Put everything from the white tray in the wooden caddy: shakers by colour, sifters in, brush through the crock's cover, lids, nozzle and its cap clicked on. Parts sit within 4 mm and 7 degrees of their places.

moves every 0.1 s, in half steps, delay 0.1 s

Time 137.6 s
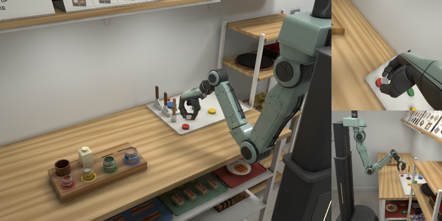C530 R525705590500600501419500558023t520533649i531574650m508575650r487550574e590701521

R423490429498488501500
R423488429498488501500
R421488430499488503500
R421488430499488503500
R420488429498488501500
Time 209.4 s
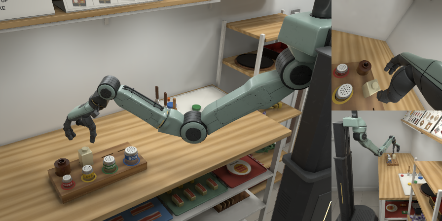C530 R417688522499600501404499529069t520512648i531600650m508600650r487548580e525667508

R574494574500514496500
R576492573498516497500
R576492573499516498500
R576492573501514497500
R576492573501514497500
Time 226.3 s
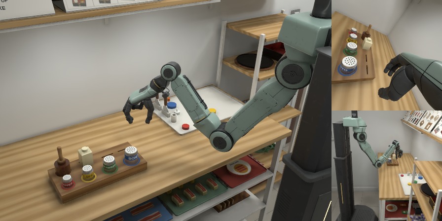C530 R472690558496600501400496506052t519520649i530592650m509592650r487549579e560690527

R582522563501502497500
R581522561501502497500
R580520560
R581520561501502497500
R581520561
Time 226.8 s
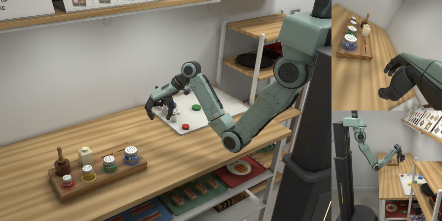C530 R495695575497600500400497508052t519520649i530592650m509592650r487549579e573695531

R582522560498502497500
R580522560
R573524557501502497500
R567528551
R546534535
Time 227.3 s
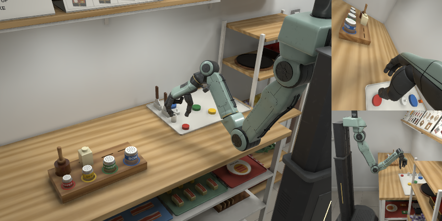C530 R517702592498600500400498510052t519520649i530592650m509592650r487549579e583696535

R526540520499502498500
R511536507
R504526502
R500516500
hold
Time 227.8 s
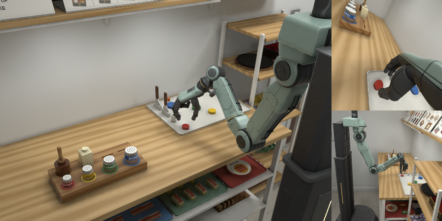C530 R524711598499600499401499511052t519520649i530592650m509592650r487549579e587697533

R500502500
hold
hold
hold
R500514500
R500530500
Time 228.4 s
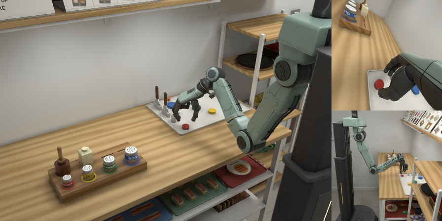C530 R524712598499600500401499511052t519520649i530592650m509592650r487549579e588698533

R502538499
R502538499
R502532499502500499500
R500522500
hold
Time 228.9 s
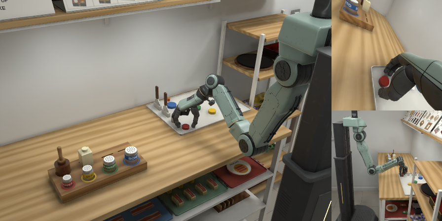C530 R524722597500600500401500510052t519520649i530592650m509592650r487549579e589699529

R500504500
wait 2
Rt500503500i500499500m500498500
Rt500507500i500495500m500495500
Rm500495500
Ri500495500m500495500
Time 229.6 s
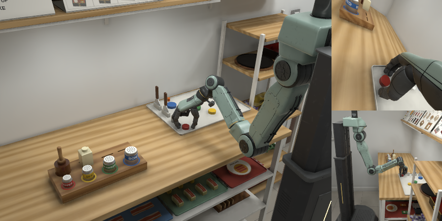C530 R524722597500600500401500511048t519522649i530590650m509590650r487549579e590699528

Rt500504500i500495500m500495500
Rt500504500i500495500m500495500
Rt500505500i500495500m500495500
Rt500505500i500495500m500495500
Rt500506500i500495500m500495500
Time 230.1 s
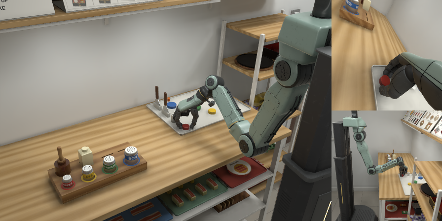C530 R524722597500600500401500511034t520528649i530582650m508581650r487549579e590699528

Rt500501500i500495500m500499500
Rt500506499i500499500m500498499
Rt501512497i500497499m499495498r500500497
Rt501518496i499495498m499493497r500500496
Rt501517496i499493498
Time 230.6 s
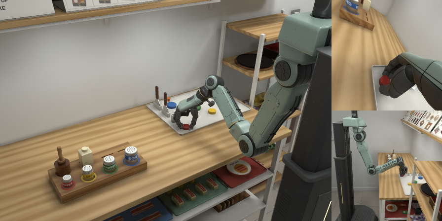C530 R524722597500600500401500511030t520530649i531579650m508579650r487549579e590699528

R499498498t501517496i499492498m500491497r500500497
R497482499r500500497
R495462496r500500497
R483448482500498500500r500501497
R465444468500496500500
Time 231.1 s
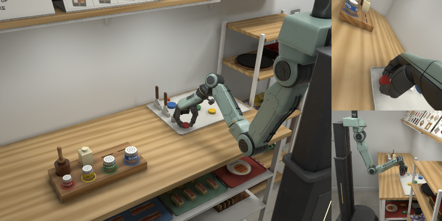C530 R524718597500600500401500511028t520531649i531579650m508579650r487549573e589699529

R447450450500496500500r500501497
R434460437500496500500
R427472432498496501500r500501497
R427478432498496501500
R429482431
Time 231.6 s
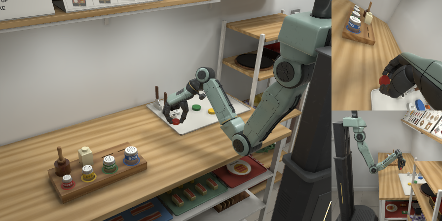C530 R509706582500600501400500507028t520531649i531579650m508579650r487550569e582698529

R428486429500496500500
R428486429
R427486432499496503500
R427486432
R429486431498498501500
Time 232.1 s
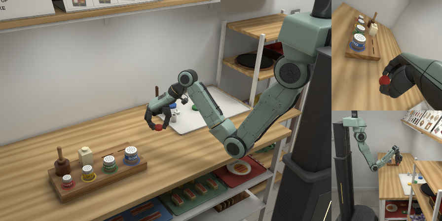C530 R489702563500600501400500504028t520531649i531579650m508579650r487551567e573697524

R428486429498496501500
R428484429
R429484431501498502500
R429484431501496502500
R428486429
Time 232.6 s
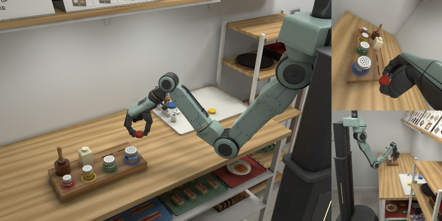C530 R468698543500600501400500502028t520531649i531579650m508579650r487551567e560693519

R426486430498496501500
R427486432
R429484431499498503500
R429484431501496502500
R429484431501496502500
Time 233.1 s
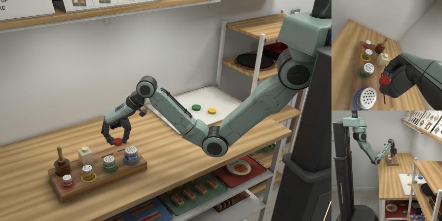C530 R448694523500600500400501498028t520531649i531579650m508579650r487551567e546686513

R426486430
R427486432499498503500
R429484431499496503500
R429484431
R427488432501496502500
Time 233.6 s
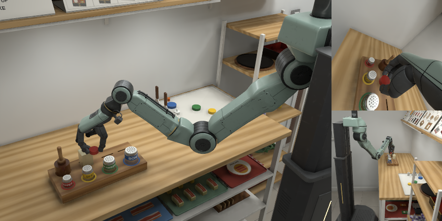C530 R428690503501600500400501495028t520531649i531579650m508579650r487551567e532675504

R428490433
R436496438499498503500
R445504447
R466520469499498503500
R485534490
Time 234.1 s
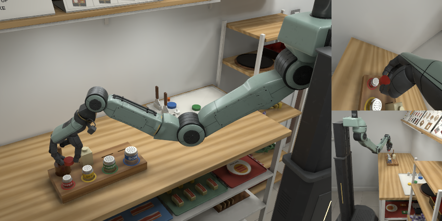C530 R409688485501600501400501493028t520531649i531579650m508579650r487551567e519660495

R497536499
R499528503
R501518502
R500508500
hold
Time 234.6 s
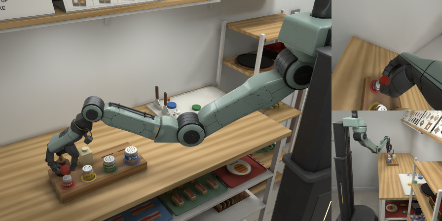C530 R407696483500600501400500492028t520531649i531579650m508579650r487551567e520661495

hold
hold
R501500502
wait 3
R501510502
R501522502
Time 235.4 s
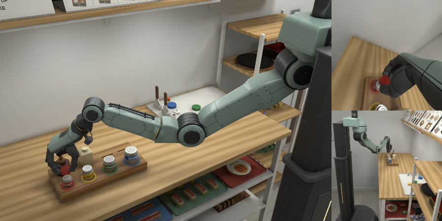C530 R407696483500600501400500492028t520531649i531579650m508579650r487551567e520661495

R501526502
R500522500
R502522499
R502522499499500503500
R500520500
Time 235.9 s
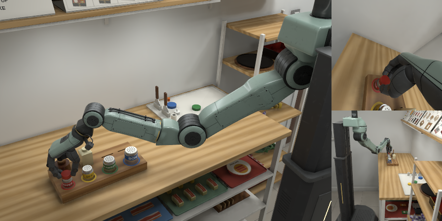C530 R407703484500600501400500492028t520531649i531579650m508579650r487551567e521662495

R501516502
R501514502
R500514500
R500520500
R500524500
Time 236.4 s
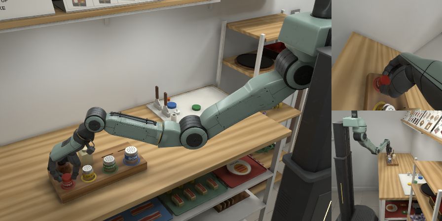C530 R407706484499600500400499492028t520531649i531579650m508578650r487551567e522664495

R500524500501500497500i499492498m500493498r500501500
R502520499
R502508499
R503498501
R500492500
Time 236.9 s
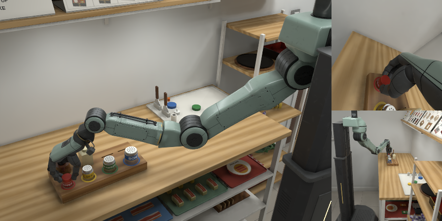C530 R407707484499600500400499492028t520531649i531578650m508578650r487552567e522664495

R500488500
hold
R502494499
hold
hold
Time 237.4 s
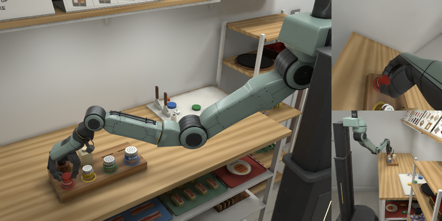C530 R407705483499600500400499492028t520531649i531578650m508579650r487552567e522663495

hold
hold
R501506502
R501514502
R500512500
hold
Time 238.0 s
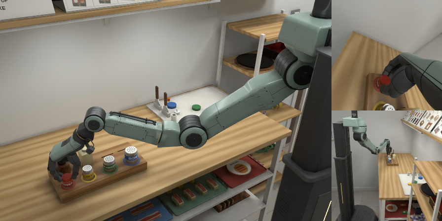C530 R407706484499600500400500492028t520531649i531578650m508578650r487552567e522664495

hold
Rt500509498i499496499m500496499
Rt500501500i500499500m500499500
Rt500499500i500501500m500501500
hold
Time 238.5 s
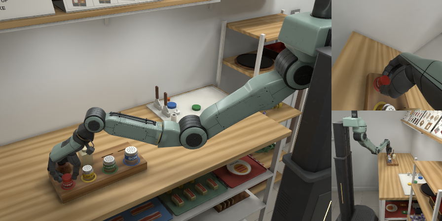C530 R407706483499600500400499492030t519529649i531579650m508579650r487552567e522664495

Rt500500499i500502500m500502500
hold
Rt500496500i500505500m500505500r500500501
Rt500492500i500508500m500509500r500498505
Rt500491500i500511500m500511500r500497508
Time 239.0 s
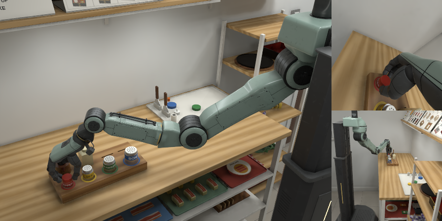C530 R407707484500600500400500492038t519526649i531583650m509583650r487551568e522664495

Rt500492500i500510500m500510500r500497508
Rt500496500r500499506
Rr500500504
hold
hold
hold
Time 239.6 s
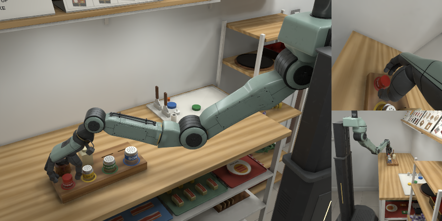C530 R407707483499600500400500492058t519517649i531595650m509595650r487548579e522664495

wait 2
R501498502
R501488502
R503470501500502500500
R514456508500506500500
R534448522500512500500
R556456536500514500500
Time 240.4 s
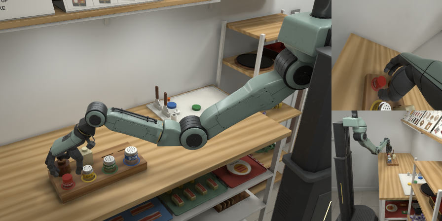C530 R409699485499600501400499495058t519517649i531595650m509595650r487548579e522664495

R573472549499516498500
R582488556501516497500
R586498558501514497500
R587504557501514497500
R589506559501514497500
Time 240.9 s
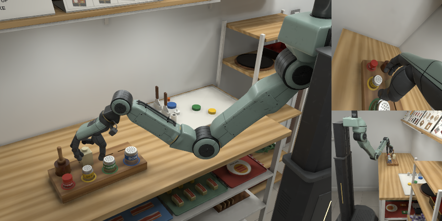C530 R430694499498600500401498510058t519517649i531595650m509595650r487548579e535678500

R587506560500514496500
R584508564500514496500
R583508565501514497500
R583508565501514497500
R580506569501514497500
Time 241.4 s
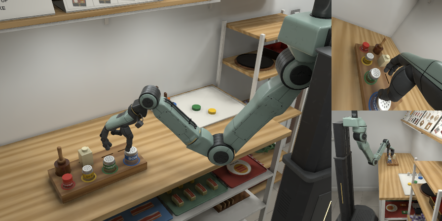C530 R454695516498600501403498523058t519517649i531595650m509595650r487548579e551690505

R580506571501516497500
R578506572499516498500
R574508574499514498500
R573508576501514497500
R573506576501514497500
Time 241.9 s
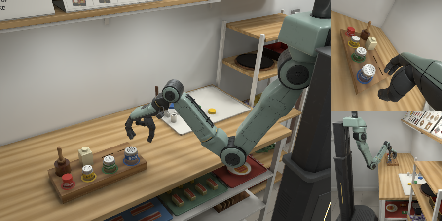C530 R475697536498600500407498537058t519517649i531595650m509595650r487548579e566697510

R572506578501514497500
R570506579501514497500
R570506579501514497500
R569506580501514497500
R569506580501514497500
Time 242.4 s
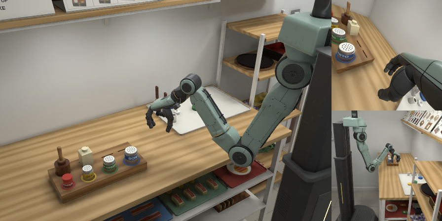C530 R495698558499600500413499549058t519517649i531595650m509595650r487548579e577700515

R567504579500514500500
R567506579500516500500
R567506579502514499500
R567506579502514499500
R567506579501514497500
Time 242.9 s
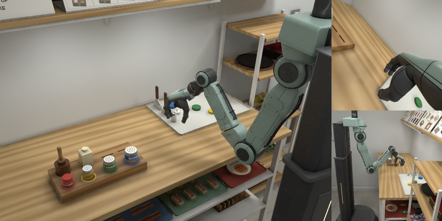C530 R513699580499600500420499560058t519517649i531595650m509595650r487548579e584701520

R569504578501514497500
R569504578502516499500
R567504579502514499500
R567504579502514499500
R567504579502514499500
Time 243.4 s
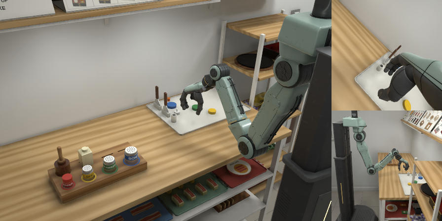C530 R533701603499600500429499570058t519517649i531595650m509595650r487548579e588700527

R567506579502514499500
R567506579502516499500
R566506577502516499500
R564508576502514499500
R562512573502514499500
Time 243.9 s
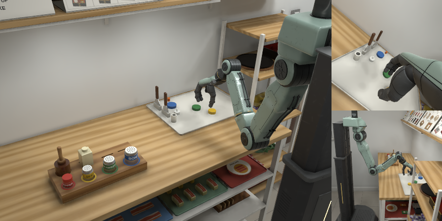C530 R551702625499600500439499580058t519517649i531595650m509595650r487548579e592697536

R552518560502512499500
R535530540502510499500
R517534520502506499500
R506530506
R500522500
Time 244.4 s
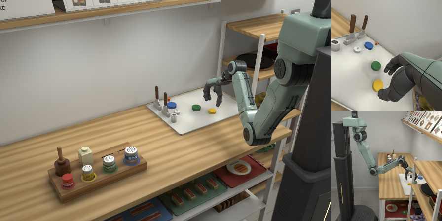C530 R562710637499600500446500584058t519517649i531595650m509595650r487548579e596695541

R497514499
hold
hold
R500500500
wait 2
R500516500500502500500
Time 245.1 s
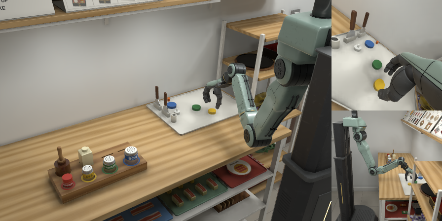C530 R562712637500600501446499584058t519517649i531595650m509595650r487548579e596696539

R501530497
R501538497
R500536500
R500532500
R500522500
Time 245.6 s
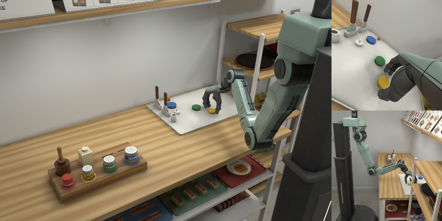C530 R562721637500600500447500585058t519517649i531595650m509595650r487548579e597697536

R500510500
hold
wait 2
Rt500504500i500496500m500496500
Rt500506500i500495500m500495500
Ri500495500m500495500
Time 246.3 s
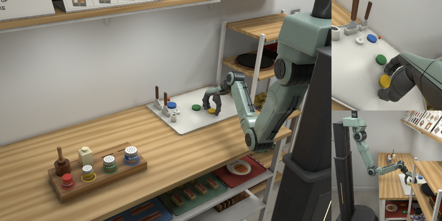C530 R562722637500600501447499585057t519518649i531594650m509594650r487548579e597698535

R500502500t500505500i500495500m500495500
Rt500504500i500495500m500495500
Rt500504500i500495500m500495500
Rt500504500i500495500m500495500
Rt500505500i500495500m500495500
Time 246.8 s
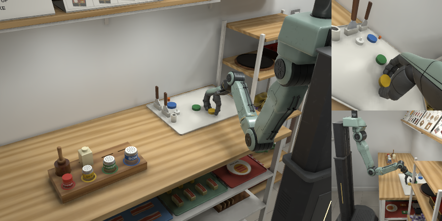C530 R562722636500600500447500585043t519523649i531585650m508586650r487548579e597698535

Rt500505500i500495500m500495500
Rt500501500i500494500m500499500
Rt500505499i500498499m500498499
Rt501511498i499497499m499496498r500500498
Rt501518496i499495498m499493497r500500496
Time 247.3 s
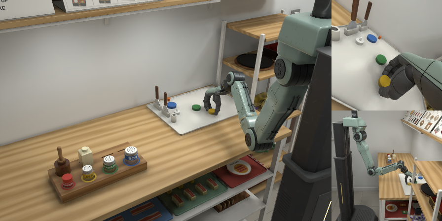C530 R562722636500600500447500585038t519524649i531580650m509581650r487548579e597698535

Ri499493499
R497492499t501517497i499492498m500493498r500500497
R494474494500498500500m500492498r500500497
R479462480500492500500t501516497r500500497
R459462459500488500500r500501497
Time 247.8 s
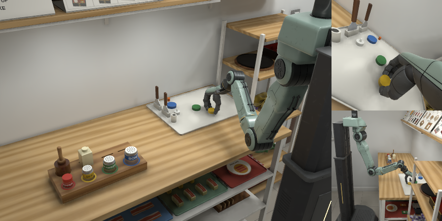C530 R561720636500600500447500585035t519526649i531580650m508581650r487548574e597698536

R442468441500486500500r500501497
R431474431500484500500
R427478427500484500500r500501497
R426482426498484501500
R426484426498484501500
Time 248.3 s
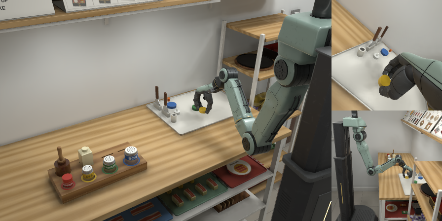C530 R545711620500600501436499577035t519526649i531580650m508581650r487550570e593699530

R426484426498484501500r500502499
R427484427498484501500
R426484426498484501500
R426484426498486501500
R427484424498486501500
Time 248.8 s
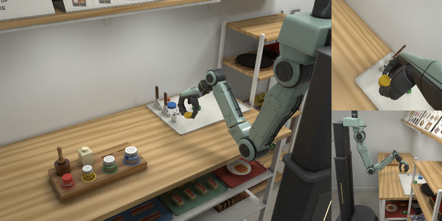C530 R525707599500600501425499566035t519526649i531580650m508581650r487552567e588700524

R427484424498484501500
R427484427498484501500
R427484427498484501500
R427482427498484501500
R426482426498484501500
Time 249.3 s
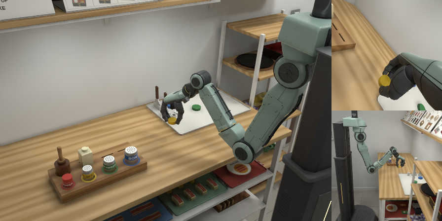C530 R504702578500600501416499555035t519526649i531580650m508581650r487552567e581700520

R426484426498484501500
R427484427498484501500
R427482427498486501500
R427482427499486503500
R426484426499484503500
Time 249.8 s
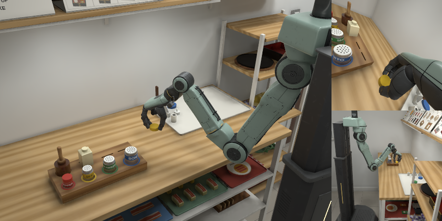C530 R484698557500600500409500542035t519526649i531580650m508581650r487552567e570697518

R426482426498484501500
R427482427500484500500
R427484427501484502500
R427484427499486503500t500516497
R428482426498486501500
